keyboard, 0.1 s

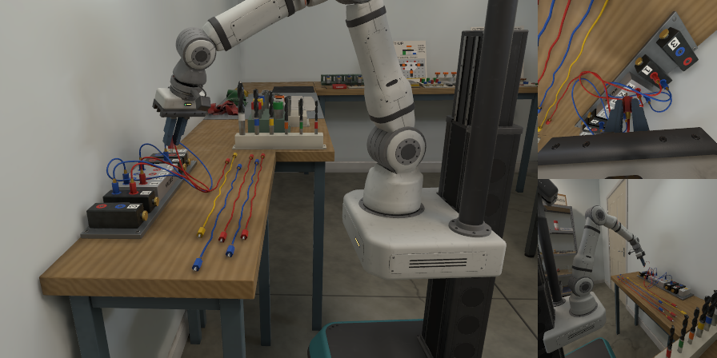R -231 235 973, -36 91 22, -74 -13 -66, 13. Base. Camera 411, -1 33 94, 100 2 0

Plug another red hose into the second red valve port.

> a11 f1 w18 i5 q2 j2 x13
